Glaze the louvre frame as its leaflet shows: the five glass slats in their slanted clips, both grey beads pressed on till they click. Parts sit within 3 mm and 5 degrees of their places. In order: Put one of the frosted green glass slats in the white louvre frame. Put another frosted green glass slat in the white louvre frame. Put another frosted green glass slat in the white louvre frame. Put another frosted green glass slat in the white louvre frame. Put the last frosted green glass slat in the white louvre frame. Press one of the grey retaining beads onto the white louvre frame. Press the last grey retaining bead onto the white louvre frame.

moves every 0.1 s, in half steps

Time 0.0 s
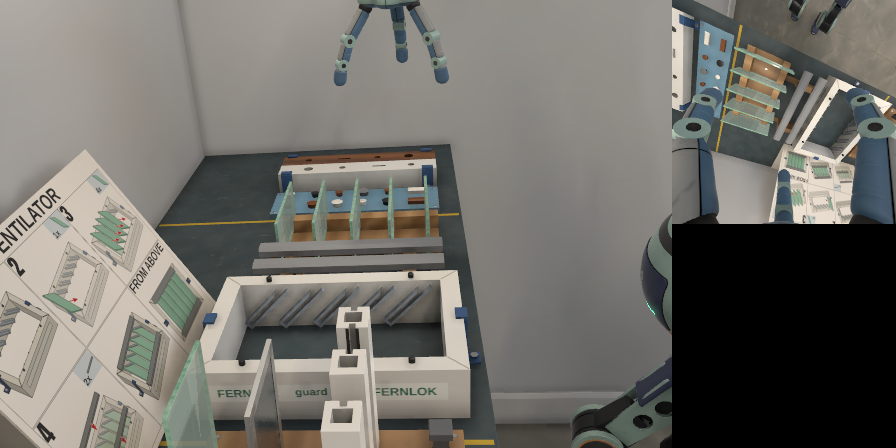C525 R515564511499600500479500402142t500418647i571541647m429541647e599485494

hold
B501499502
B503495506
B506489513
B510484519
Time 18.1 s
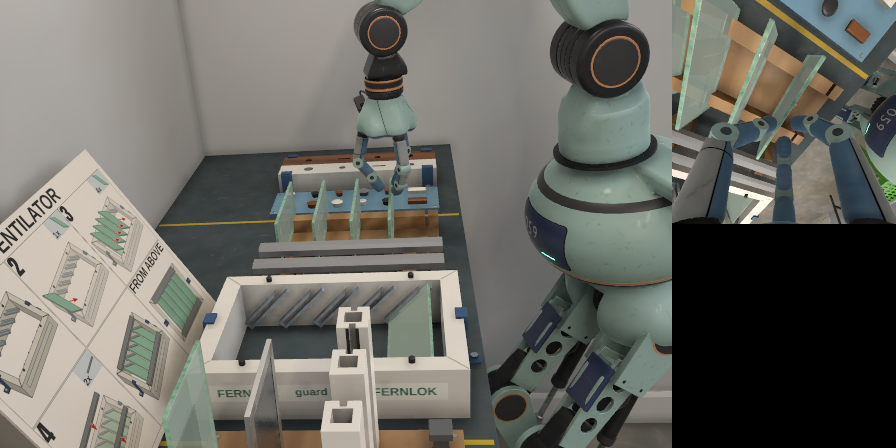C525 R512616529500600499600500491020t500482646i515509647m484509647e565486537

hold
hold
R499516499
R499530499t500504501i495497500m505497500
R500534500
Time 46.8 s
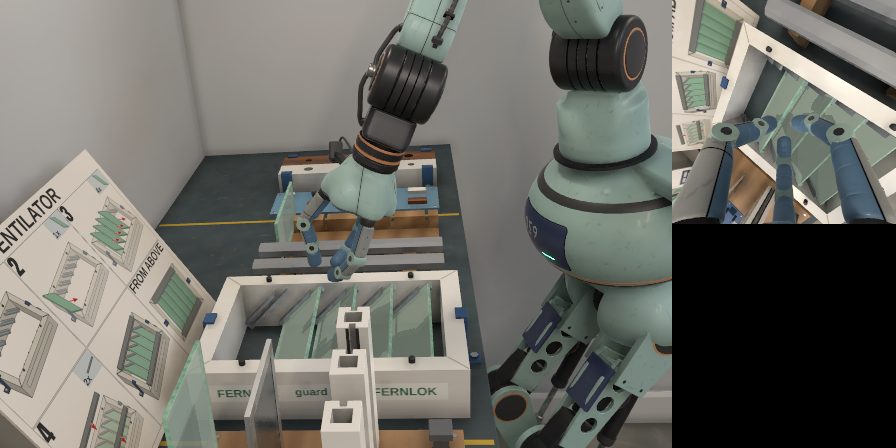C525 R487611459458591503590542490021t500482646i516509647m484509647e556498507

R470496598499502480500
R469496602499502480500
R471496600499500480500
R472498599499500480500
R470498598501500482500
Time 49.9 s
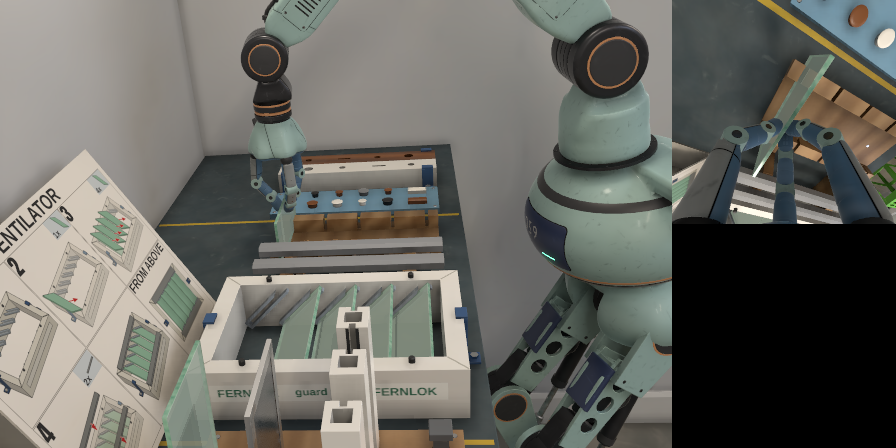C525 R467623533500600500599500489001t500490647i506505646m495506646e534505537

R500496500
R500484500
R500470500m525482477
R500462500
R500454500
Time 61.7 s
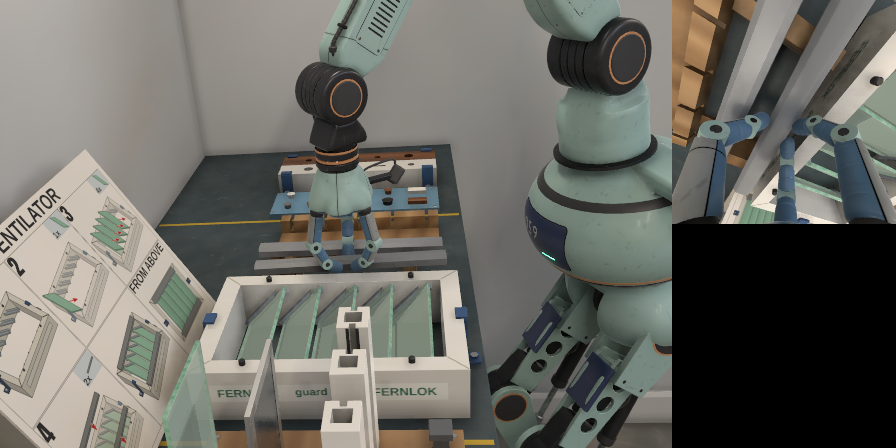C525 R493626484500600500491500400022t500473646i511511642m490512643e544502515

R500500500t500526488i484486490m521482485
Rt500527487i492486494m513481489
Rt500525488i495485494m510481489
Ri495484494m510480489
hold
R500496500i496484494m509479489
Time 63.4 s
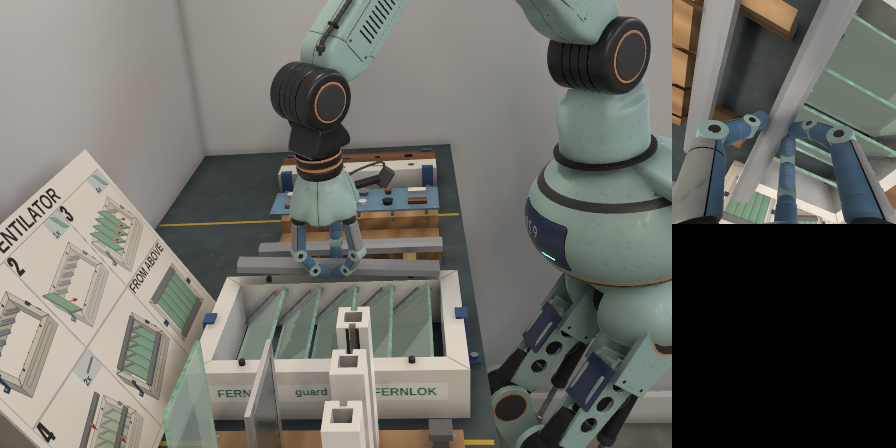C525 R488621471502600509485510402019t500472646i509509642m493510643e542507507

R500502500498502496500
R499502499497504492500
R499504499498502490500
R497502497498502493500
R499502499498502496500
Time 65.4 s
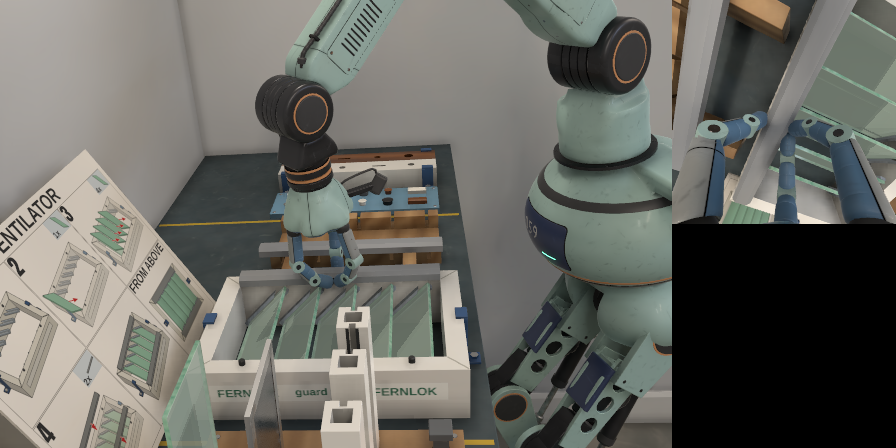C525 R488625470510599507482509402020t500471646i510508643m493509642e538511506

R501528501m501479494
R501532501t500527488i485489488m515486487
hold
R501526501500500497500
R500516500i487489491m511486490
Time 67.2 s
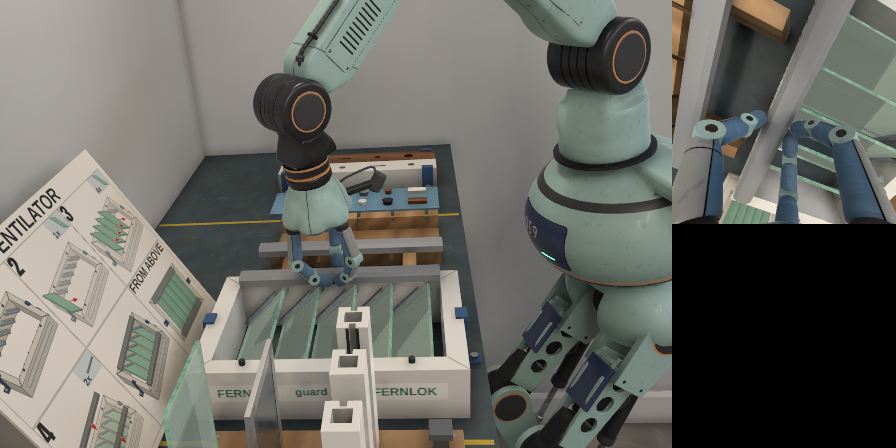C525 R488623470511599507482509402025t500468646i511511642m494512641e539511507

R505452521497498503500t500495500i509504502m490504502
R509462543496496504500t500498500i512505503m484504504
R515478570496492507500t500499500i514505504m482504505
R519496585495490509500t500501500i510503502m487502503
R521504587492490509500i506501502m492501502
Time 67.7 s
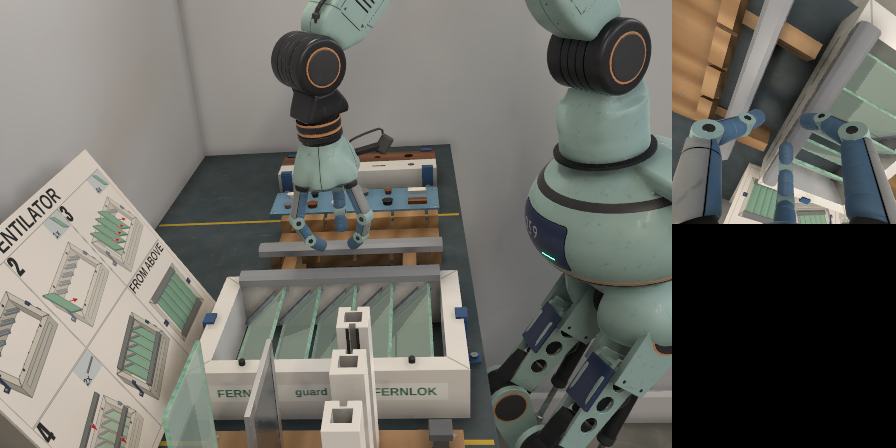C525 R491615484505600504487504401045t500467646i525516646m476516646e547500517

R519508577493492507500i504500501
R512516552497494506500
R506524529m498500500
R501516511
R500506503500500500500
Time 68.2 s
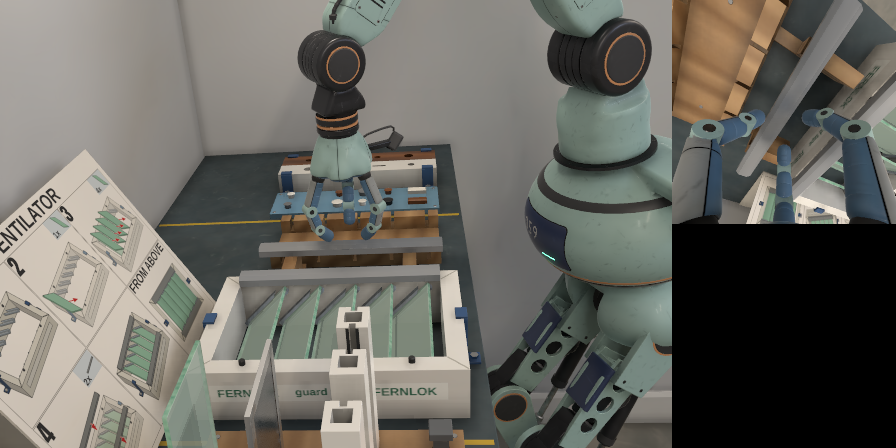C525 R494619497501600500492500400049t500467646i528516646m472516646e549496523

hold
hold
R500514500
R500530500
R500536500
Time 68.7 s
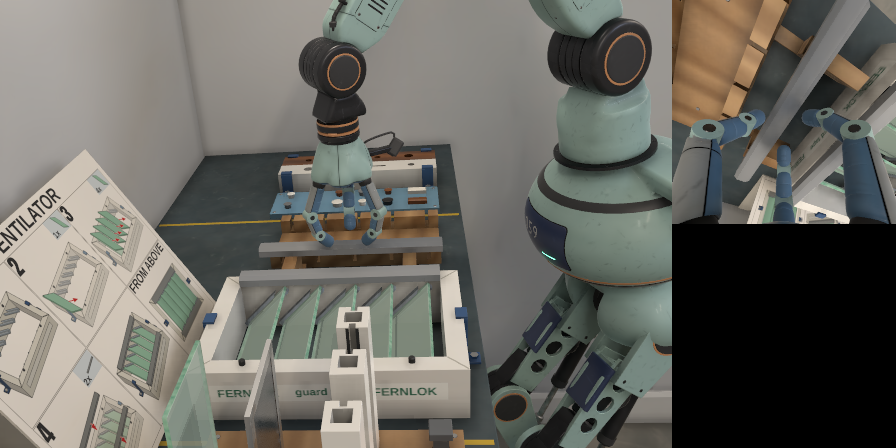C525 R494622497501600500492500400050t500467646i528516646m471516646e548497522

R501532499
R501518499
R500506500
hold
Rt500505500i496498500m504498500
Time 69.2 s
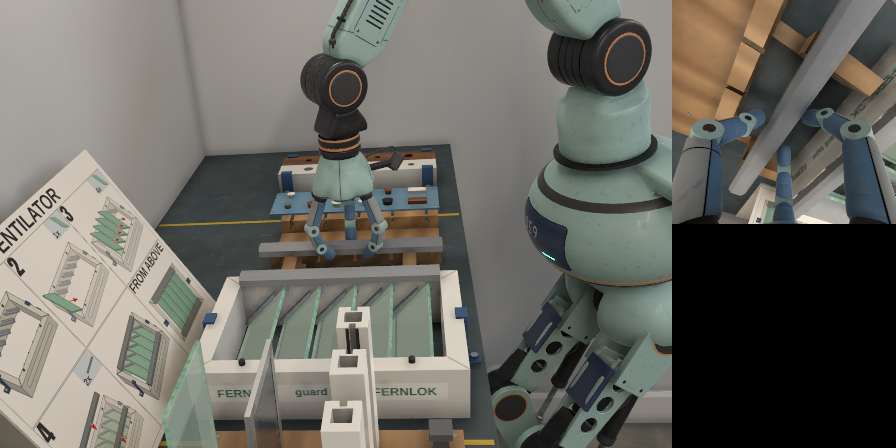C525 R494627497500600500492500400049t500467646i528516646m471516646e545499521

hold
Rt500505500i496498500m504498500
Rt500505500i496498500m504498500
Rt500500501i496498500m504498500
Rt500499500i496497500
Ri495497500m499500500
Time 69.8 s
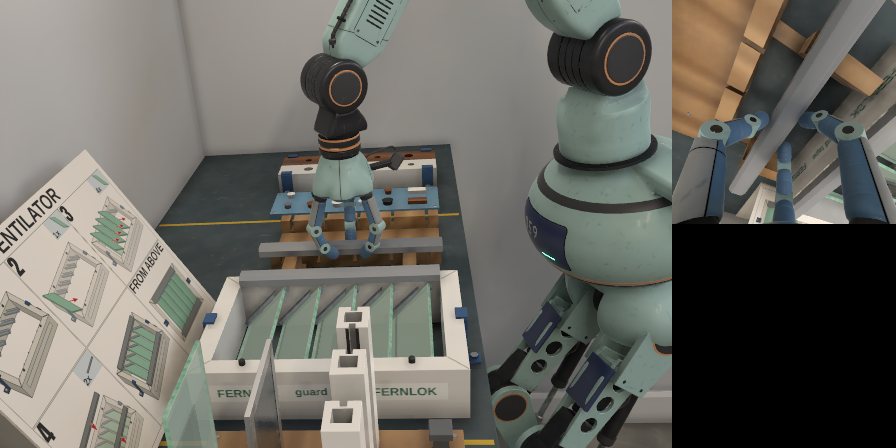C525 R494626497500600500492500400039t500471647i523514647m477514647e545499521

Rt500507498i495496498m505497498
Rt500517494i484491492m516490492
Rt500525489i475485484m526485485
Rt500525488i474483482m525484484
Rt500527487i483483487m516484489
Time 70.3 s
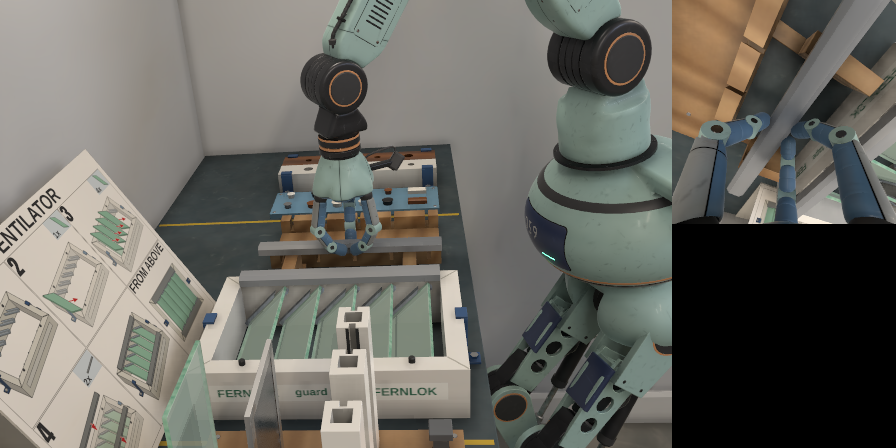C525 R494627497500600500492500400021t500474646i508512641m491512641e545499521

Ri491482492m509484493
Rt500526488i494482493m506483494
Ri494481493
R500496500t500526487i495481492m505482493
R500476500
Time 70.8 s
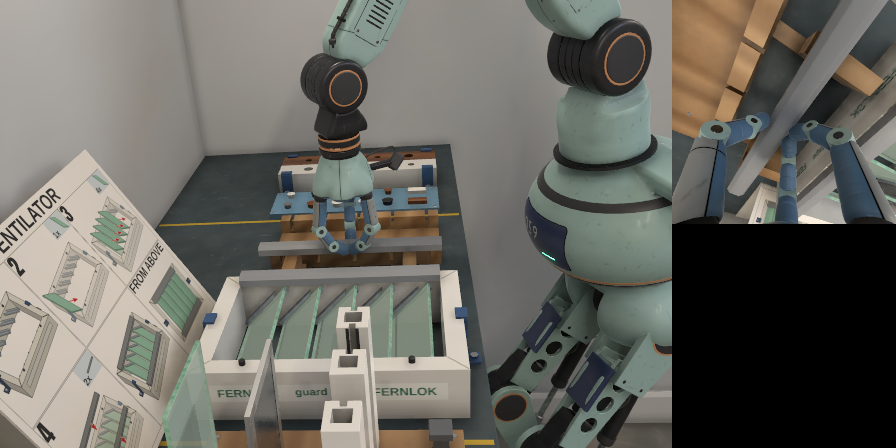C525 R494626497500600500492500400019t500473647i507511642m493511642e545499521

R500454497t500527487i496480492m504482493
R498448479i497480493m503481494
R495454458
R491472430503500500500i498479493m502481494
R487492407
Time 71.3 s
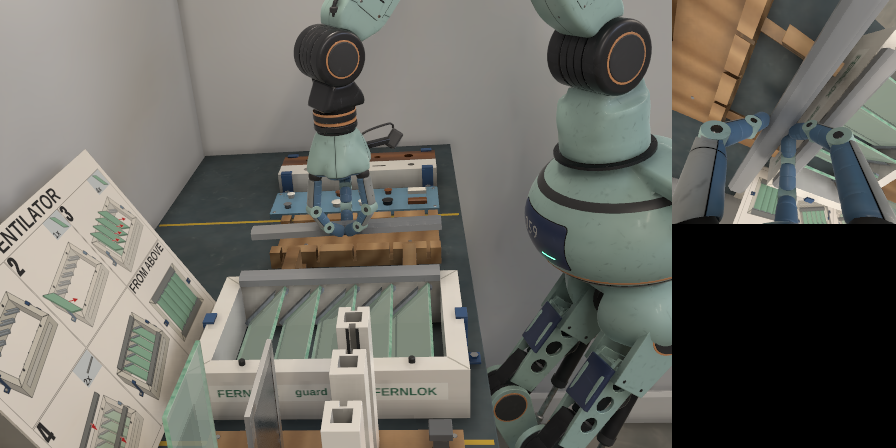C525 R493615488500600501492501400019t500473647i507511642m492511642e550496520

R487502399503500500500t500528486i500479494m500480494
R488502394
R490502399i501479494m499480494
R490504399500498500500
R490504396501498501500
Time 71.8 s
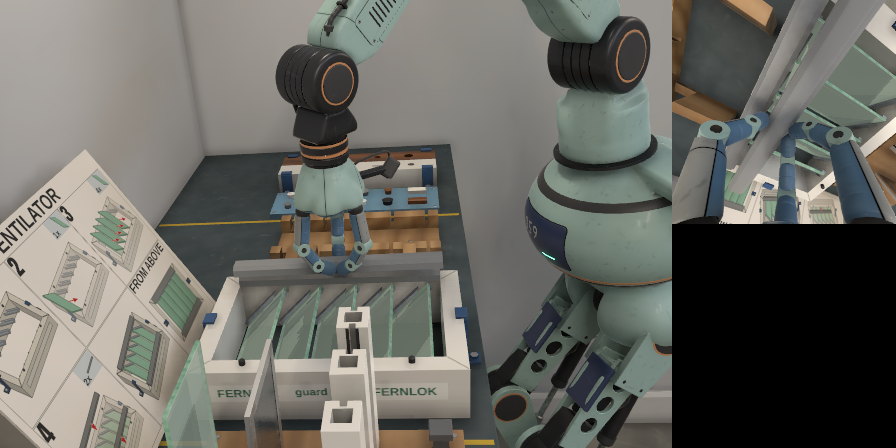C525 R490615459500600503492503400020t500472647i508510642m492510642e545506505

R488502397501500501500
R487502396501500501500t500529485m498480495
R487502399
R490502404500500500500
R492506414500500500500
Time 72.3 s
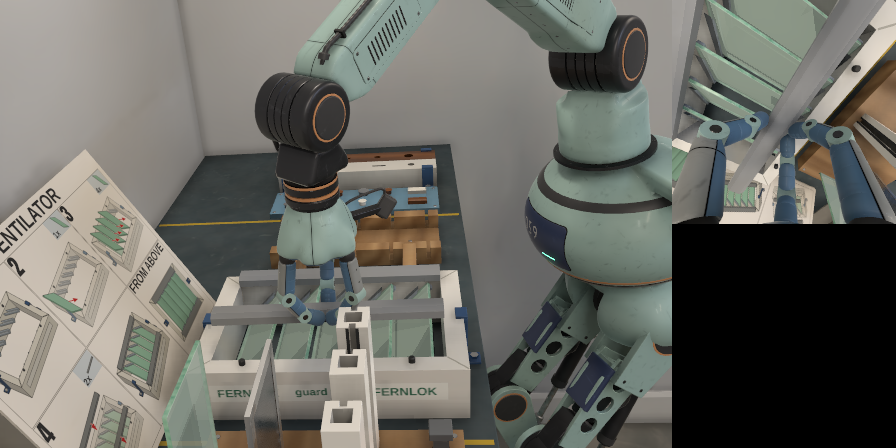C525 R487616432500600505492505400020t500472647i508510642m492510642e541523488

R494516438501500501500
R496524463
R497516486
R500506497
hold
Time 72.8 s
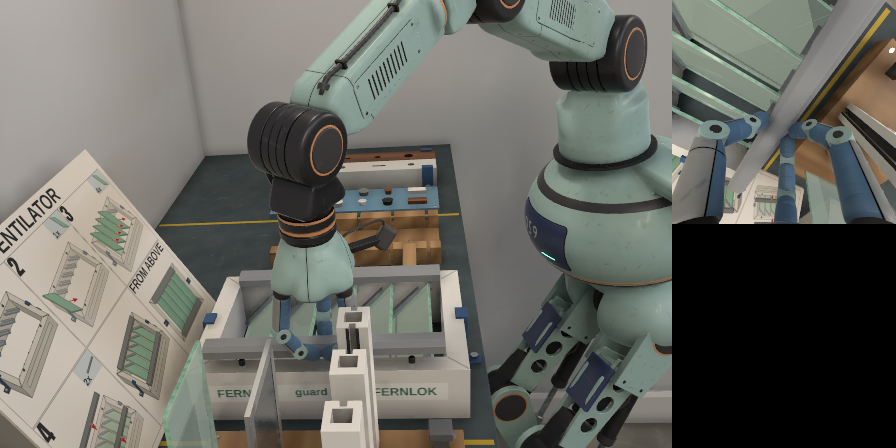C525 R486619422500600506492506400020t500472647i508510642m492510642e540533482

hold
R501506499496498502500t500530484i501480495m498481495
R503512497493500502500
R503512500496500502500
R500506500
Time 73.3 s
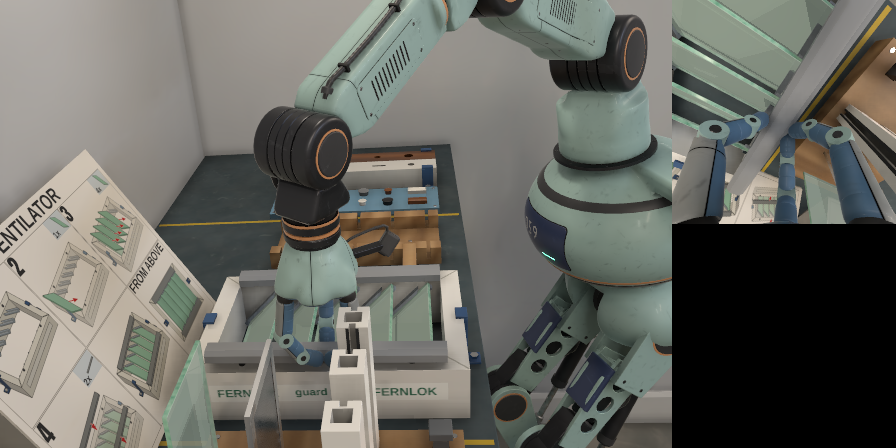C525 R486621422499600503493503400020t500472646i508510643m492510642e540531483

R499506499
R500508500
R500508500
R500508500
R500506500
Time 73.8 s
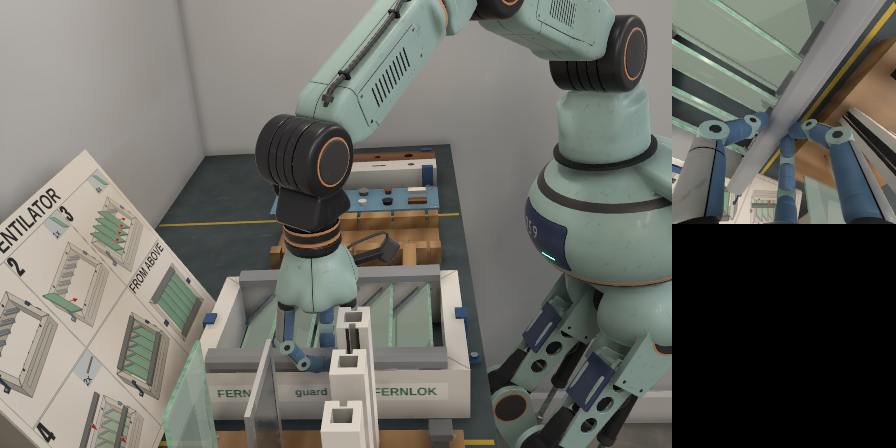C525 R486623422499600503493503400020t500472646i508510643m492510642e540532482

hold
hold
R500514500
R500524500
R501532501
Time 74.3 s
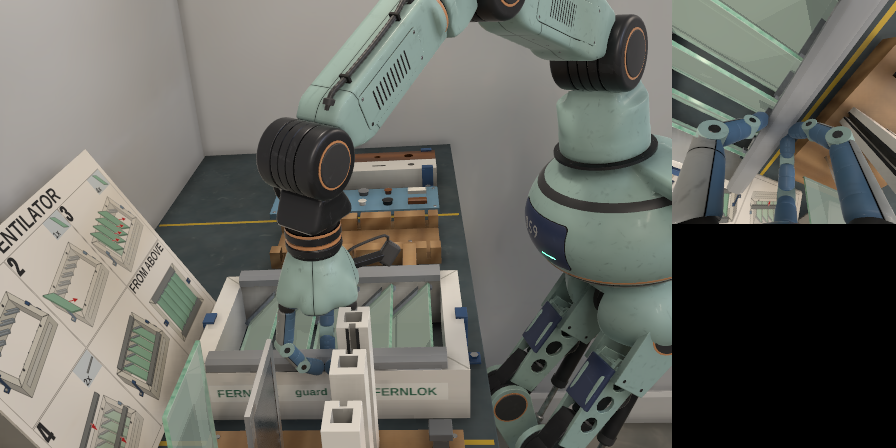C525 R486624422498600503493503400020t500472646i508510642m491510642e539533482

R501538501t500527489i486487488m514487489
R501538501
R500534500
R500520500
R500508500
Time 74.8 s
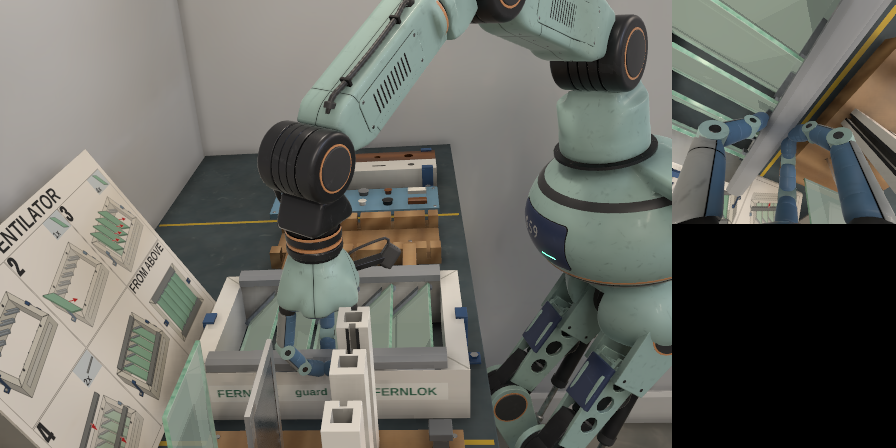C525 R486625422498600503493503400019t500473646i505511640m493511640e539533482

R500498500
R501490499
R501490499
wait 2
R500496497t500514495i494492495m507492495
R500498497t500500499i499500500m501500500
Rt500498500i502501500m498501500
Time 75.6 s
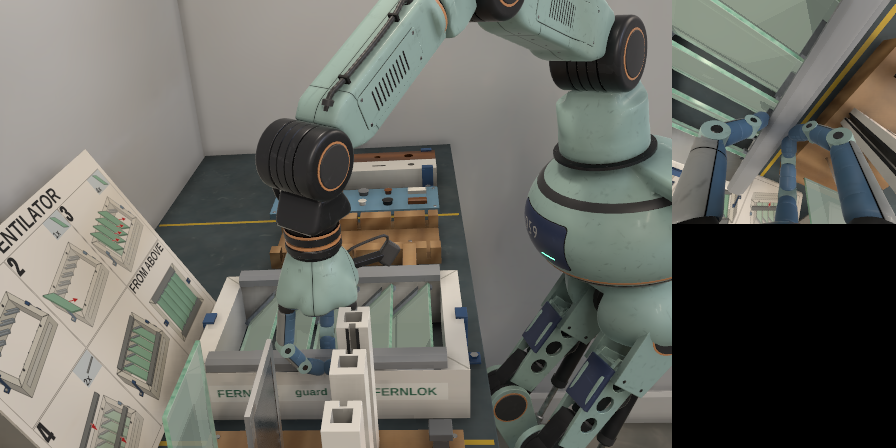C525 R486624422499600503493503400020t500472647i506511641m493511642e540532482

R501492499t500496500i503502500m496502500
R500472500t500496500i510504502m490504502
R501452501t500500499i510502503m491502503
R510436512t500489500i521507504m481507504
R524432527t500478499i528511503m473511503
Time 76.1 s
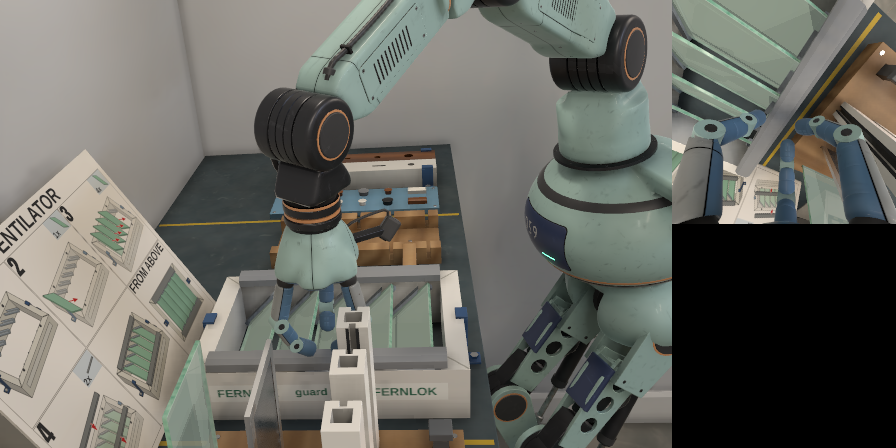C525 R487615423498600503493503400038t500466647i518515644m481515644e541527484

R537430542499500499500t500480500i527512502m474512502
R546432553m482508501
R552434558499500499500t500497500i509504500m491504500
R552434558497500497500i504501500m496501500
R549438556
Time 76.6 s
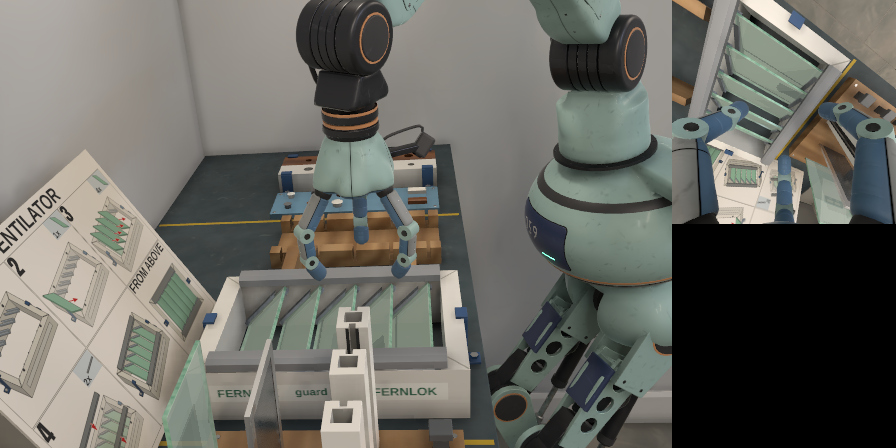C525 R499596437499600500493500400088t500447647i545526646m456526647e552504499

R543444550
R534456539
R524470527500500497500
R512484514
hold
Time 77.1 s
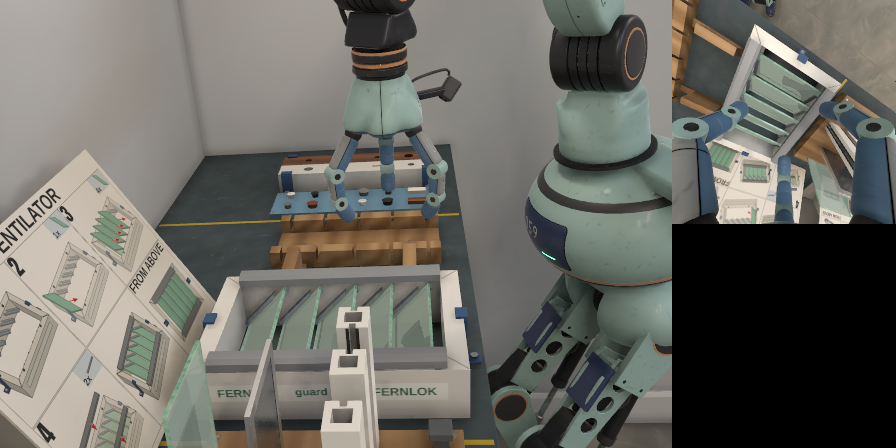C525 R508586446500600499493499400089t500447647i545526646m455526647e560495509

hold
hold
hold
hold
hold
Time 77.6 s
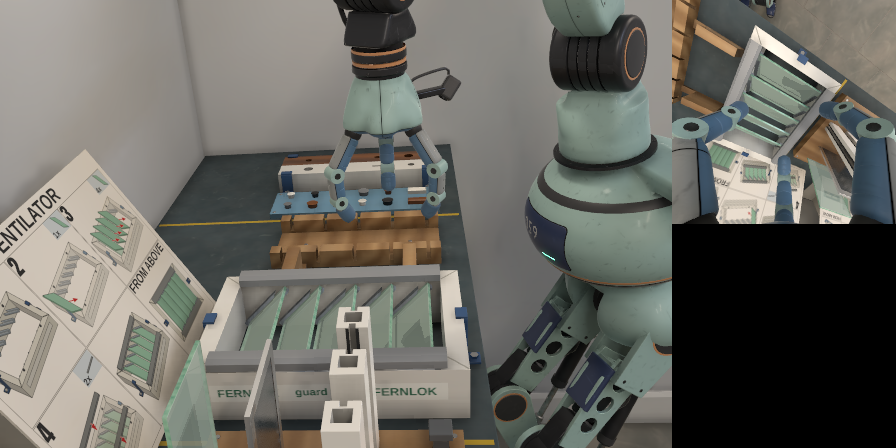C525 R508586446500600500493500400089t500447647i545526646m455526647e560495509

hold
hold
hold
hold
hold
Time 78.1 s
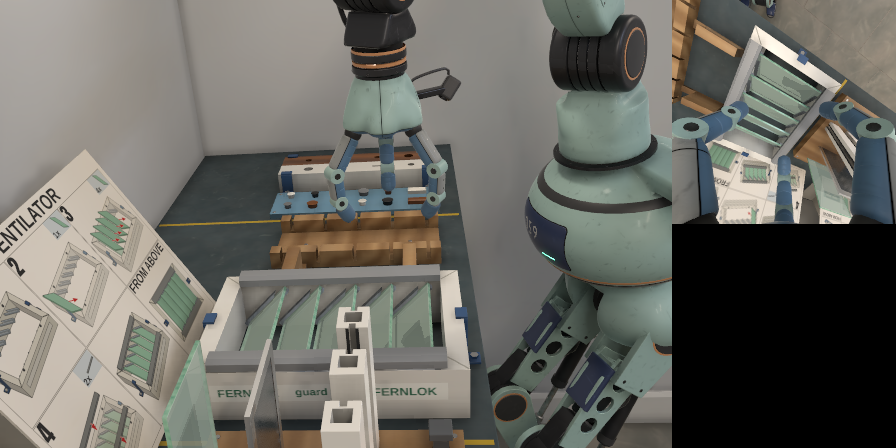C525 R508586446500600500493500400089t500447647i545526646m455526647e560495509

done
